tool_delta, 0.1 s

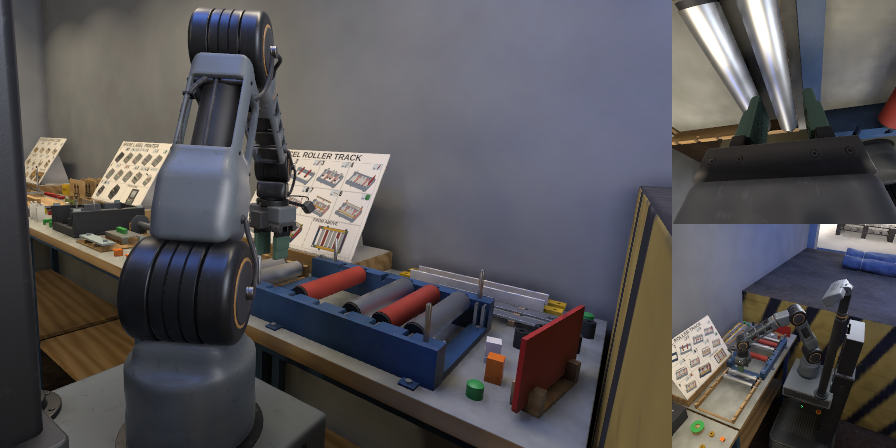R -131 213 849, 1 100 0, 80 -1 -60, 44. Base. Camera 299, 1 17 99, 100 -6 0

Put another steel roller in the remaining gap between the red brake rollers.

R500493511501500500500 B500500500
